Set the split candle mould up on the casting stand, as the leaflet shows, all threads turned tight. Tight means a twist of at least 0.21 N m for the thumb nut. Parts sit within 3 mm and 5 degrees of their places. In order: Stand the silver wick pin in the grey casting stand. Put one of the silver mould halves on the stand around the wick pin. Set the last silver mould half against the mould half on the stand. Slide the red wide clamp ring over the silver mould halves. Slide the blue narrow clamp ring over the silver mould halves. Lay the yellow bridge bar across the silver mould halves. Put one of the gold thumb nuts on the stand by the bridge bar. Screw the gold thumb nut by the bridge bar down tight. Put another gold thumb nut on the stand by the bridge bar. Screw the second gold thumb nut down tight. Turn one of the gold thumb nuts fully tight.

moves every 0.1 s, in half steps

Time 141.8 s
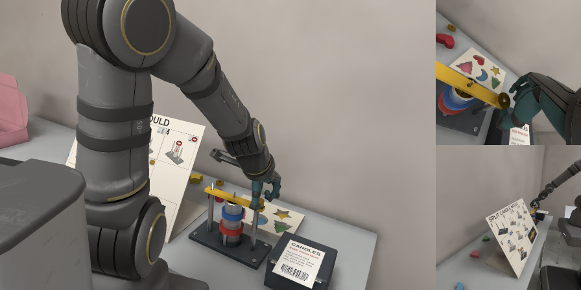C521 R532594405500600500573500568022t510515591i514563591m505537562e475500337

Rt506501499
R499500506t506502499
R494500499t506502499
R489498491
R497498485t505503499
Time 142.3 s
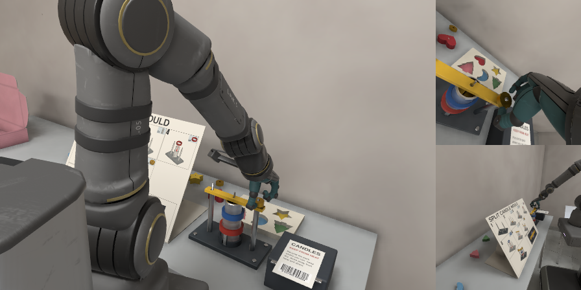C521 R531594405500600500573500568022t516515590i514563591m505537562e475500335

R509500481t502503499
R520500486t498500500
R523500491t496499500
R523500501
R516500508
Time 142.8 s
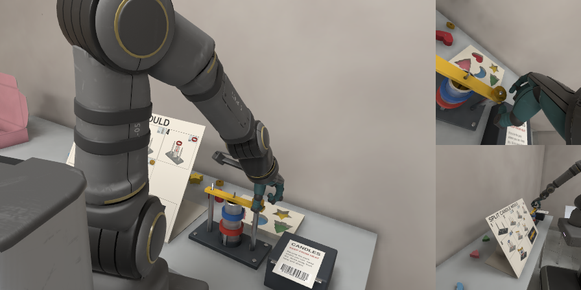C521 R534594402500600500573500568021t514516590i514563591m505537562e476500334

R506500515
R493500517
R486500518
R484500516
R486500515t502500501
